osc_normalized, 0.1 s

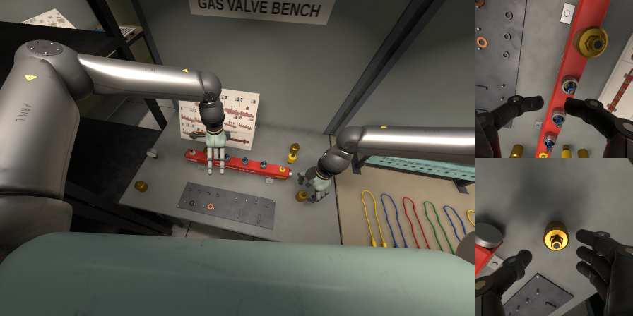R 400 -284 98, 0 1 -100, -81 -59 0, 55, tips 0 -37 144, 23 35 146, 0 36 147, -23 36 147. L 515 97 179, 0 -1 -100, 100 0 0, 22, tips 0 21 129, 23 -103 129, 0 -19 131, -23 -99 132. Base. Head 2 57. Camera 126 2 750, 54 2 -84, 4 -100 0

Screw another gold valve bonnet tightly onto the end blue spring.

[-0.011, -0.006, -0.025, 0.000, 0.000, 0.000, 0.12, 0.000, 0.000, 0.000, 0.000, 0.000, 0.000, 0.000, 0.000, 0.000, 0.000, 0.000, 0.000, 0.000, 0.000, 0.000, 0.000, 0.000, 0.000, 0.64, 0.000, 0.000, 0.000, 0.000, 0.000, 0.000, 0.000, 0.000, 0.000, 0.000, 0.000, 0.000, 0.000, 0.000, 0.000, 0.000, 0.000]
